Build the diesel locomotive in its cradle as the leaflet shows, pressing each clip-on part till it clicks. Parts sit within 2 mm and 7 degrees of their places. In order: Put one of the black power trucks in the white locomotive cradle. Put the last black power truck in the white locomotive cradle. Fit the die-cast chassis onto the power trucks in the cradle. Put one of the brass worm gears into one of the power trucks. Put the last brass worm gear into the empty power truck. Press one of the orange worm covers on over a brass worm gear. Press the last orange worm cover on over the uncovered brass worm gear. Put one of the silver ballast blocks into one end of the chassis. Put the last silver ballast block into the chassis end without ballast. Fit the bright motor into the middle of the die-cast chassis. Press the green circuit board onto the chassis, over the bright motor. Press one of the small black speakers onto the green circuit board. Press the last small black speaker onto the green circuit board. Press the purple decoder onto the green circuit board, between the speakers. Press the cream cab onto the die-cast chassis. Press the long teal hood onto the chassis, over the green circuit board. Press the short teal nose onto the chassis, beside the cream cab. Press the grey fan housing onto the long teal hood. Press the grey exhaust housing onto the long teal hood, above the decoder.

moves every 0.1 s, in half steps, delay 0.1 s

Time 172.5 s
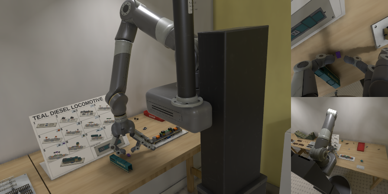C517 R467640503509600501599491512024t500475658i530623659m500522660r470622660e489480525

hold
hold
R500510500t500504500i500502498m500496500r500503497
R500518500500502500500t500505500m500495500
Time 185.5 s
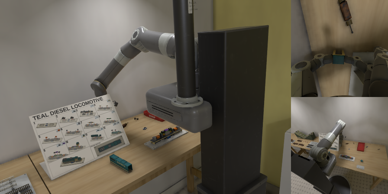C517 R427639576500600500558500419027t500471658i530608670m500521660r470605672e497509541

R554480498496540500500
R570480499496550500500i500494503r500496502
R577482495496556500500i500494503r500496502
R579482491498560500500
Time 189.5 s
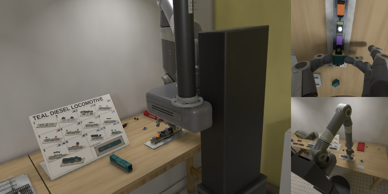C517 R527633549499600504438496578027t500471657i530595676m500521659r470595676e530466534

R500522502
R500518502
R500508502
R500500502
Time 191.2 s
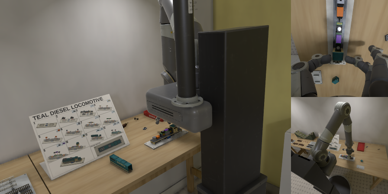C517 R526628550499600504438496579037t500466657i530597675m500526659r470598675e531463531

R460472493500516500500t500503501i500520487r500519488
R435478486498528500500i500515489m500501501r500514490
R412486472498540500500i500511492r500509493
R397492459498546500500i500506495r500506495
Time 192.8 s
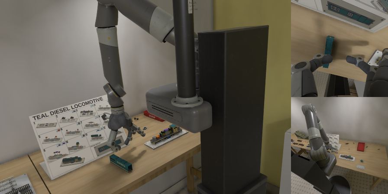C517 R461628492500600501561499579037t500469658i530624657m500529660r470624657e473461481

R489530453498520500500
R496528478498510500500
R499516492
hold
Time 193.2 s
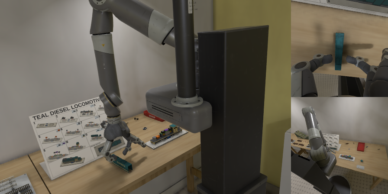C517 R459634483501600500572499570037t500469658i530624657m500529660r470624657e467466479

hold
hold
R500516500t500504500m500495500
R500532500500500502500t500505500
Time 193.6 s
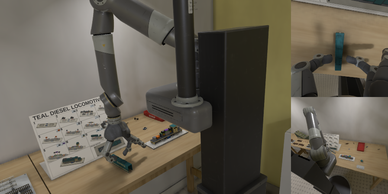C517 R459635483500600500571500570037t500469658i530624657m500529660r470624657e468467481

R500530502m500495500
R500518502t500504500m500495500
R500508498m500495500
Rt500503500m500495500
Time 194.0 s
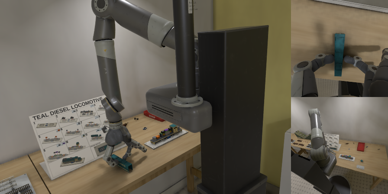C517 R459640483500600500572500570025t500474658i530624657m500522660r470624657e467473490

Rt500503500m500495500
Rt500499499m500499499
Rt500503497i500497503m500493496r500497503
Rt500508495i500493506m500487492r500493506
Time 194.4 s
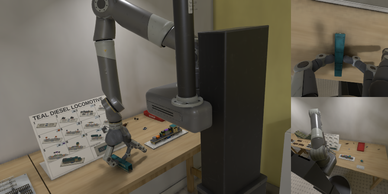C517 R459640483500600500572500570022t500475658i530624657m500519661r470624657e467473490

Rt500511495i500493506m500483491
Ri500492506r500492506
Rt500511496i500492506m500483492r500492506
Ri500492506r500492506
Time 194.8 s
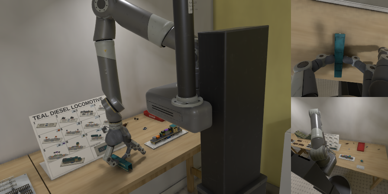C517 R459641483500600500572500570018t500476657i530616664m500518659r470616664e467473491

R500498500i500492505r500492505
R502484502500498500500i500492505r500492505
R508470507500494500500i500492505r500492505
R523460522500478500500i500492504r500492504
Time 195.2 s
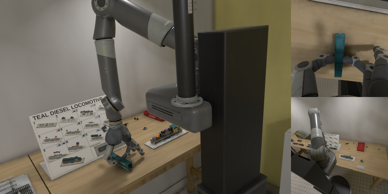C517 R459638484499600500571500571018t500477657i530606671m500518660r470606671e467472489

R541458541500462500500
R560458564500448500500
R577462579500438500500i500495502r500495502
R586466586500434500500
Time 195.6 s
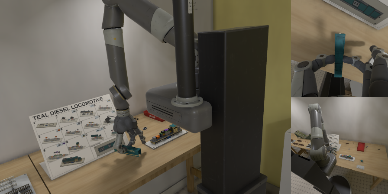C517 R469629495499600500544500590018t500477657i530598675m500518660r470598674e476462493

R588472588500434500500
R590478590500432500500
R590484592502432500500
R588488590502432498500
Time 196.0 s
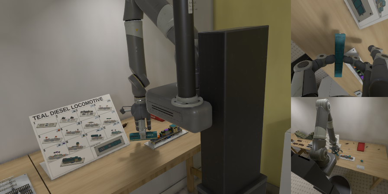C517 R489623514498600500493500600018t500477657i530595676m500518660r470595676e495456508

R584492588500434498500
R571500573500442498500
R556508556500454500500
R534518534500470500500
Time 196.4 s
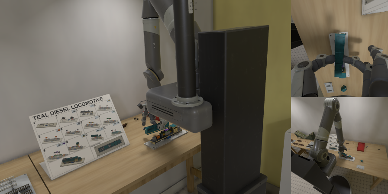C517 R506622532498600499448500585018t500477657i530595676m500518660r470595676e513455519

R515522517502486498500
R504514504502494498500
R498504502
hold
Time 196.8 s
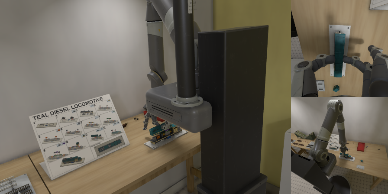C517 R509626535499600500439499579018t500477657i530595676m500518660r470595676e517459524

hold
R504500502500500502500
R508502505502500504500
R508510503
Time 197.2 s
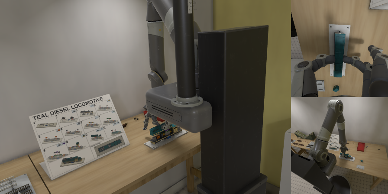C517 R510626536498600500439499579018t500477657i530595676m500518660r470595676e517459524

R502516500
R498520500
R498520500
R502518500
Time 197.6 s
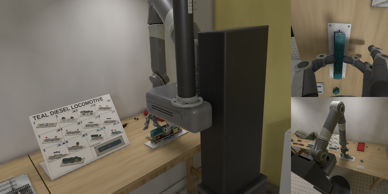C517 R510630536497600500439498579018t500477657i530595676m500518660r470595676e518462527

R502516500
R502514500
R502508502
R502504504
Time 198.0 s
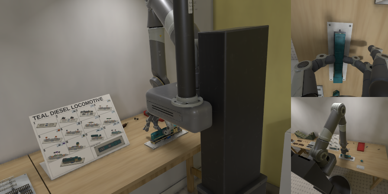C517 R510633536497600500439498579018t500477657i530595676m500518660r470595676e517465530

R502506502
R502508500
R500512500
R500520500
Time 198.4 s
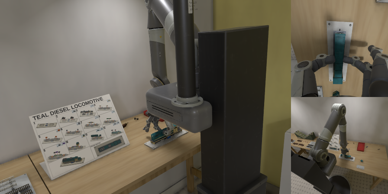C517 R511634536497600501439498579018t500477657i530595676m500518659r470595676e517466531

R500526500
R500524500
hold
R500510500
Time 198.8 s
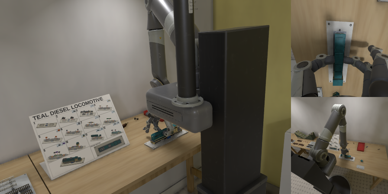C517 R511635536497600501439497579018t500477655i530595676m500518657r470595676e516468532

R500498500
R502498500
hold
hold
R500500500t500505498m500491496
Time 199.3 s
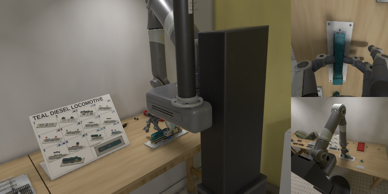C517 R511635536497600501439497579018t500477657i530595676m500518659r470595676e517467531

Rt500500499m500499500
R502498500t500499500m500501500
R502496500t500497500m500502500
R500496500t500496500m500503500
R500494500t500493501i500509496m500508500r500509496
R500484500t500495500i500517491m500508500r500517491
